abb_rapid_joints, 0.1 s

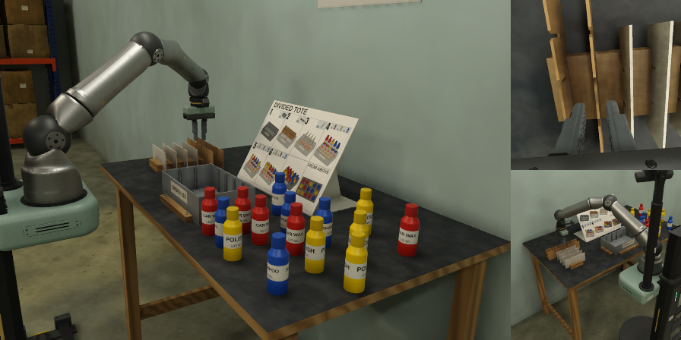R joints -13 50 29 69 -24 67 -44, 605 309 106, 0 0 -100, -100 5 0, 22. Torso joints 521. Base. Camera -96 -1261 482, 50 82 -28, 86 -52 1
MoveAbsJ [-12.8,50.0,29.2,69.1,-24.0,66.6,-44.4], vmax, fine, tool0;
g_MoveTo 21.5;
Set_torso [520.9];
Set_base [0.0,0.0,0.0];

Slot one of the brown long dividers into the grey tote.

MoveAbsJ [-12.9,50.7,28.9,70.0,-24.3,65.1,-44.0], vmax, fine, tool0;
